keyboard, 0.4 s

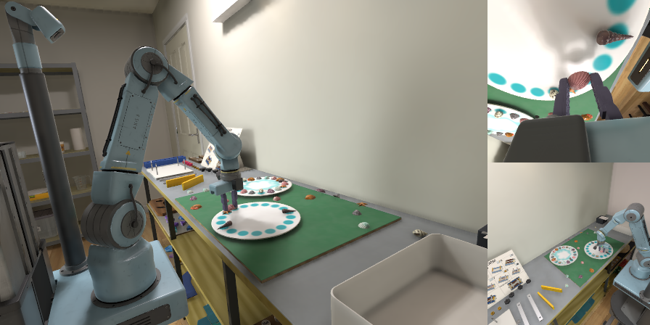R -63 312 855, 0 100 0, -75 0 -66, 30. Camera 1221, -2 20 98, 100 9 0

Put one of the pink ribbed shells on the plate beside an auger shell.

> d6 f17 s82 e6 x10
